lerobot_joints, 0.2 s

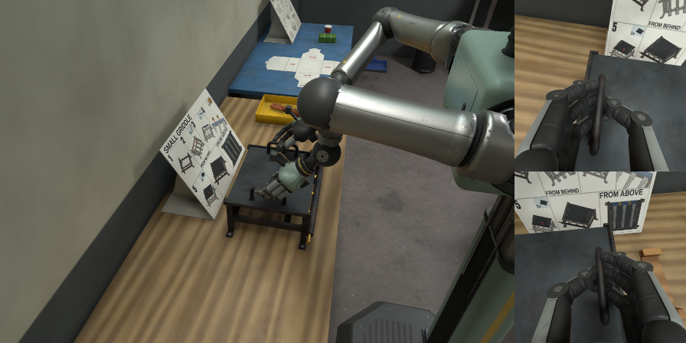R joints 87 60 -118 122 -30 -53 -142, 573 -271 170, 70 -5 -71, -3 -100 3, 0, tips 0 -8 143, 23 8 145, 0 6 145, -23 -11 137. L joints 98 -6 -127 100 -67 -42 -66, 572 -23 166, 71 3 -71, 6 -100 2, 0, tips 0 5 141, 23 -11 146, 0 -6 146, -23 12 137. Torso joints 817. Base. Camera 388 836 933, 18 -76 -62, -97 -23 -1
{"right_j1.pos": 87.0, "right_j2.pos": 59.9, "right_j3.pos": -118.0, "right_j4.pos": 121.5, "right_j5.pos": -30.1, "right_j6.pos": -53.4, "right_j7.pos": -141.6, "right_grip.pos": 0, "right_thumb_x.pos": 0.0, "right_thumb_y.pos": -8.2, "right_thumb_z.pos": 143.0, "right_index_x.pos": 23.0, "right_index_y.pos": 8.3, "right_index_z.pos": 145.2, "right_middle_x.pos": 0.0, "right_middle_y.pos": 5.9, "right_middle_z.pos": 145.4, "right_ring_x.pos": -23.0, "right_ring_y.pos": -11.4, "right_ring_z.pos": 137.2, "left_j1.pos": 97.9, "left_j2.pos": -6.1, "left_j3.pos": -126.9, "left_j4.pos": 100.2, "left_j5.pos": -67.3, "left_j6.pos": -41.5, "left_j7.pos": -66.2, "left_grip.pos": 0, "left_thumb_x.pos": 0.0, "left_thumb_y.pos": 4.9, "left_thumb_z.pos": 141.3, "left_index_x.pos": 23.0, "left_index_y.pos": -10.8, "left_index_z.pos": 146.3, "left_middle_x.pos": 0.0, "left_middle_y.pos": -6.5, "left_middle_z.pos": 145.8, "left_ring_x.pos": -23.0, "left_ring_y.pos": 12.5, "left_ring_z.pos": 136.7, "t1.pos": 816.9, "forward.pos": 0.0, "left.pos": 0.0, "turn_left.pos": 0.0}

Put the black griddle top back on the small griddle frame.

{"right_j1.pos": 87.5, "right_j2.pos": 60.6, "right_j3.pos": -118.3, "right_j4.pos": 120.6, "right_j5.pos": -28.9, "right_j6.pos": -49.8, "right_j7.pos": -145.0, "right_grip.pos": 0, "right_thumb_x.pos": 0.0, "right_thumb_y.pos": -9.2, "right_thumb_z.pos": 143.0, "right_index_x.pos": 23.0, "right_index_y.pos": 7.3, "right_index_z.pos": 145.2, "right_middle_x.pos": 0.0, "right_middle_y.pos": 6.9, "right_middle_z.pos": 145.3, "right_ring_x.pos": -23.0, "right_ring_y.pos": -10.4, "right_ring_z.pos": 137.2, "left_j1.pos": 98.5, "left_j2.pos": -4.4, "left_j3.pos": -127.7, "left_j4.pos": 101.3, "left_j5.pos": -63.4, "left_j6.pos": -42.0, "left_j7.pos": -70.7, "left_grip.pos": 0, "left_thumb_x.pos": 0.0, "left_thumb_y.pos": 9.9, "left_thumb_z.pos": 141.3, "left_index_x.pos": 23.0, "left_index_y.pos": -10.8, "left_index_z.pos": 147.3, "left_middle_x.pos": 0.0, "left_middle_y.pos": -11.5, "left_middle_z.pos": 147.8, "left_ring_x.pos": -23.0, "left_ring_y.pos": 11.8, "left_ring_z.pos": 136.8, "t1.pos": 817.5, "forward.pos": -0.1, "left.pos": 0.0, "turn_left.pos": 0.0}
